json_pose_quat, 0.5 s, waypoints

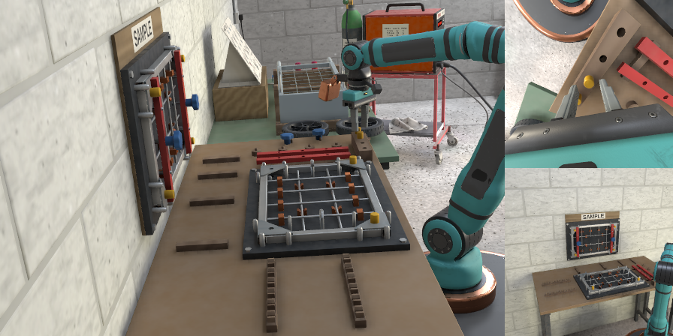R 317 -203 82, 0 0 -100, 64 77 0, 38. Camera 380 1728 663, 14 -93 -34, -99 -12 -8
{"arm": {"position": [0.317, -0.203, 0.082], "rotation": [0.002, 0.340, 0.940, 0.000], "gripper": 0.038}}

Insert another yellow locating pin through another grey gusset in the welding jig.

{"arm": {"position": [0.318, -0.202, 0.056]}}
